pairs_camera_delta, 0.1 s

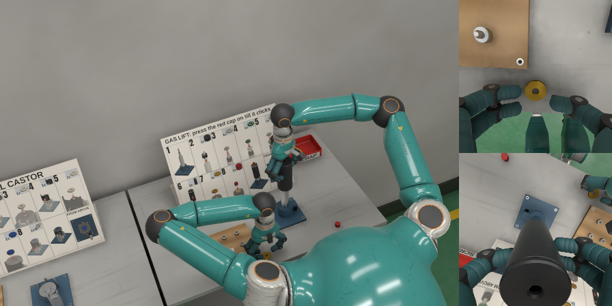R 174 63 1675, 9 73 68, -68 54 -49, 41, tips 0 -31 130, 12 28 131, -12 27 131. L 118 319 1679, 8 73 68, 93 -30 21, 31, tips 0 25 129, 12 -23 130, -12 -23 131. Base. Camera 1404, -8 -73 -68

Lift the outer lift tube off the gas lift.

R: position x=-5 y=-32 z=-31 grip=-15 thumb thumb_x=+0 thumb_y=+15 thumb_z=-6 index index_x=+0 index_y=-13 index_z=-5 middle middle_x=+0 middle_y=-13 middle_z=-5 | L: position x=+1 y=-19 z=-11 grip=+1 thumb thumb_x=+0 thumb_y=+0 thumb_z=+0 index index_x=+0 index_y=+0 index_z=+0 middle middle_x=+0 middle_y=+0 middle_z=+0
